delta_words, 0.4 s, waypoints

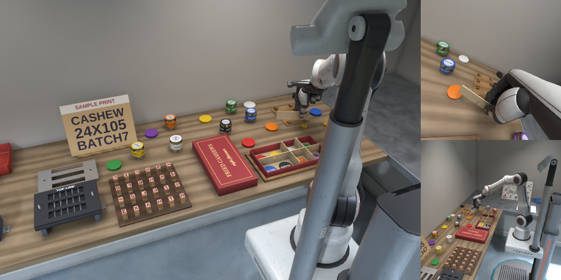R 385 814 1254, 2 100 2, 3 -2 100, 0, tips 22 57 176, 33 75 178, 9 75 177, -14 58 83, -31 58 75. Camera 914, 0 61 79, 100 -1 0

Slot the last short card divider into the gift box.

R left 19 up 1 near 38 cw 11t502522492i498489495m499489495r499502496l500501497
